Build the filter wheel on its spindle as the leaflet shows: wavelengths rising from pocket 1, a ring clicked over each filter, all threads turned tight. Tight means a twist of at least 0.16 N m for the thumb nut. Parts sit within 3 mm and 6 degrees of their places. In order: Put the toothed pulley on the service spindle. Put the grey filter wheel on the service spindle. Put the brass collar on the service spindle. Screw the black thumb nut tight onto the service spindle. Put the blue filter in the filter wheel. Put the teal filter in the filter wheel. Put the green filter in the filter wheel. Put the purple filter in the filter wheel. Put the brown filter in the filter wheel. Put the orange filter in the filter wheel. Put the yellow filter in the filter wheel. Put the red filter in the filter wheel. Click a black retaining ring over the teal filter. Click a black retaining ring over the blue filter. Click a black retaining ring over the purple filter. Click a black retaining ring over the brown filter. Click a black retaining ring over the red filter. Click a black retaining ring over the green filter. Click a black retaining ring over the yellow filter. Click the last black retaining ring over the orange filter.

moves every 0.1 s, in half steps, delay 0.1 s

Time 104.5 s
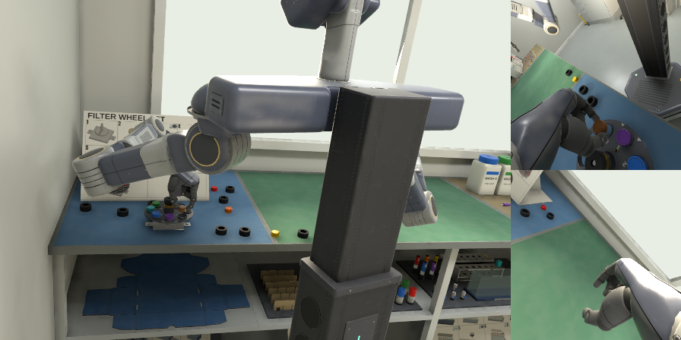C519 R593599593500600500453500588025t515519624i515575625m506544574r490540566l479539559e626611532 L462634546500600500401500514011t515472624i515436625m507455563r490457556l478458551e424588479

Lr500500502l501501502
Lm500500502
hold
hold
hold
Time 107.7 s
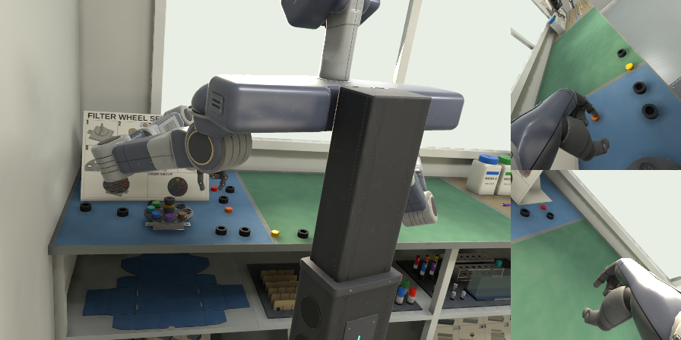C519 R593600593500600500453500588025t515519624i515575625m506544574r490540566l479539559e626611532 L484626575500600499412499453026t515482624i515425626m506456574r490460566l479461559e432584497

L553562567502448500500e539516536
L534576542502456500500e530526517
L515570519504468501500e519528505
L503554505504480501500
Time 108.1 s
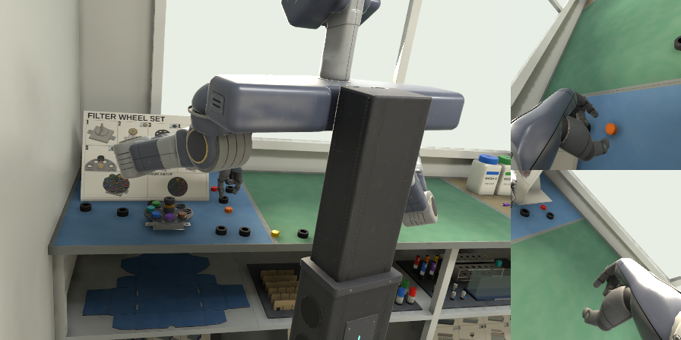C519 R593600593500600500453500588025t515519624i515575625m506544574r490540566l479539559e626611532 L494639589500600499433499425026t515482624i515425626m506456574r490460566l479461560e438588502

L498528498502490500500
L499510496
hold
hold
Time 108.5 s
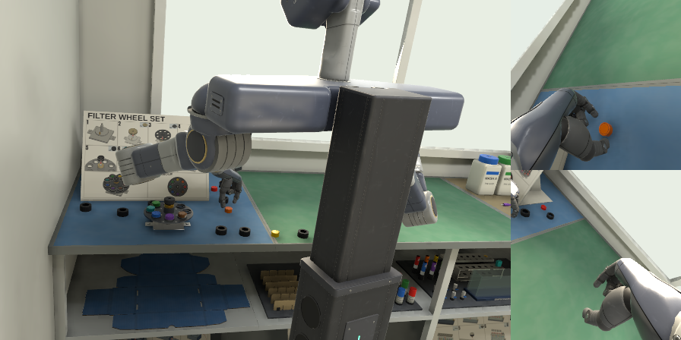C519 R593599593500600500453500588025t515519624i515575625m506544574r490540566l479539559e626611532 L494644589500600500439500421026t515482624i515425626m506456574r490460566l479461560e439589502

L498512498t500496500i500505500
L498522498t500495500i500506500
L501524496t500495500i500506500
L501520496t500496500i500506500
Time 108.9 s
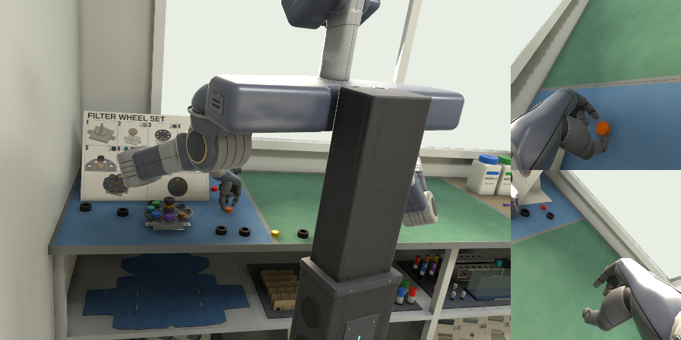C519 R593599593500600500453500588025t515519624i515575625m506544574r490540566l479539559e626611532 L494648589500600500439500421019t515477624i515430626m506456574r490460566l479461560e440591501

Lt500496500i500506500
L498502498t500496500i500506500
L498500498t500496500i500507500
Lt499496500i500507500
